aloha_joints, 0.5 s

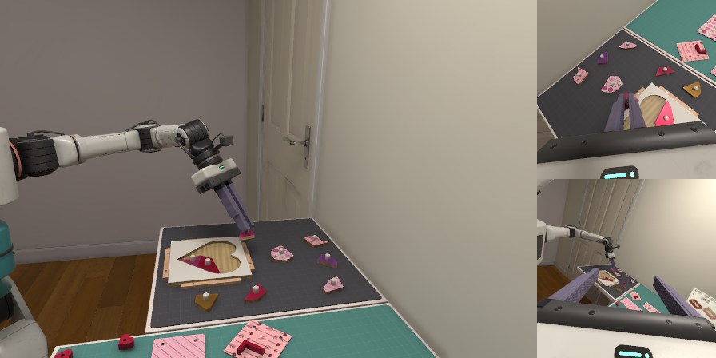R joints 43 31 17 120 -73 87 -27, 403 -157 319, 30 95 -7, 92 -27 27, 128. L joints 100 79 -89 105 -103 69 31, 552 441 86, 59 4 -81, 6 -100 0, 10. Torso joints 205. Base. Camera 974 -218 435, -46 84 -28, 87 49 3
[1.747, 1.386, -1.553, 1.827, -1.804, 1.197, 0.545, 0.08, 0.752, 0.540, 0.291, 2.102, -1.279, 1.526, -0.473, 1.00, 0.205, 0.000, 0.000, 0.000]

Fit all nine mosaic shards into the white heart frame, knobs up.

[1.808, 1.391, -1.631, 1.711, -1.501, 1.106, 0.001, 0.00, 0.754, 0.541, 0.290, 2.102, -1.279, 1.526, -0.473, 1.00, 0.205, 0.000, 0.000, 0.000]
